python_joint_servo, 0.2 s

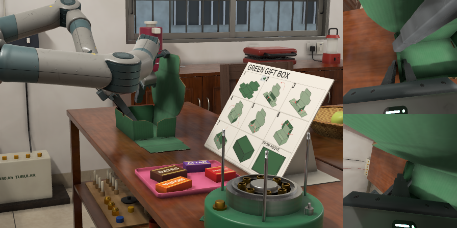R joints 83 16 -78 84 95 -64 56, 663 123 102, 4 60 -80, 16 -79 -59, 0. L joints 109 27 -126 122 51 -66 110, 635 129 28, 57 2 -82, 3 -100 0, 26. Torso joints 554. Camera 175 -1673 439, 32 93 -21, 95 -32 0
right.servo_j([1.444, 0.279, -1.361, 1.471, 1.653, -1.120, 0.981])
right.gripper.move(0.000)
left.servo_j([1.895, 0.477, -2.193, 2.137, 0.892, -1.149, 1.926])
left.gripper.move(0.026)
torso.move(0.554)

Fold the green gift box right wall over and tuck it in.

right.servo_j([1.466, 0.314, -1.373, 1.518, 1.631, -1.141, 1.025])
left.servo_j([1.895, 0.476, -2.192, 2.137, 0.893, -1.150, 1.927])
left.gripper.move(0.001)
